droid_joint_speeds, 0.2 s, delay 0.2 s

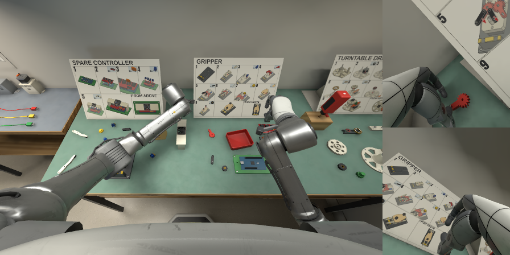R joints -2 23 -17 134 -16 -69 38, 550 -307 1042, 49 -9 -87, 85 -15 50, 7, tips 17 34 122, 18 68 124, 7 47 80, -11 43 71. L joints 38 12 -43 74 1 -68 49, 738 77 875, 7 9 -99, -100 3 -6, 10, tips 17 -32 122, 18 -70 123, 7 -47 80, -11 -43 71. Torso joints 844. Base. Head 0 55. Camera 127 -1 1531, 57 0 -82, 0 -100 0

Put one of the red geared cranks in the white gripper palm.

[0.00, 0.00, 0.00, -0.01, 0.00, 0.00, 0.00, 0.94, 0.000, 0.000, 0.000, 0.000, 0.000, 0.000, 0.000, 0.000, 0.000, 0.000, 0.000, 0.000, -0.02, -0.03, -0.02, -0.11, -0.03, 0.10, 0.03, 0.90, 0.000, 0.000, 0.000, 0.000, 0.000, 0.000, 0.000, 0.000, 0.000, 0.000, 0.000, 0.000, 0.000, 0.000, 0.000, 0.00, 0.00, 0.00]
